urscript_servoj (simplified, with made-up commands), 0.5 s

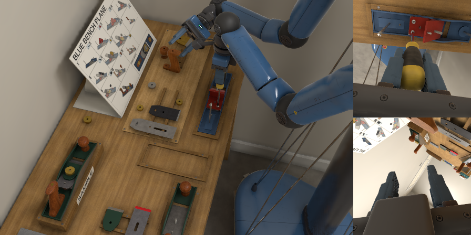R joints 40 6 79 76 -88 42, 518 -303 170, 64 73 -25, -66 35 -66, 50. L joints -53 21 91 0 -112 -144, 366 -162 184, 0 0 -100, -29 -96 0, 30. Torso joints 845. Base. Camera 455 839 1269, 4 -60 -80, -100 -6 0
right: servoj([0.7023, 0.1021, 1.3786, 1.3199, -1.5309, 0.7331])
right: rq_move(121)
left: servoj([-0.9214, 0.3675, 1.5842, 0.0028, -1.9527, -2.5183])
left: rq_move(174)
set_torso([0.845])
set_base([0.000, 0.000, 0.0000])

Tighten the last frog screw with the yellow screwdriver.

left: servoj([-0.9260, 0.3676, 1.5843, -0.0024, -1.9536, -1.3716])
left: rq_move(252)
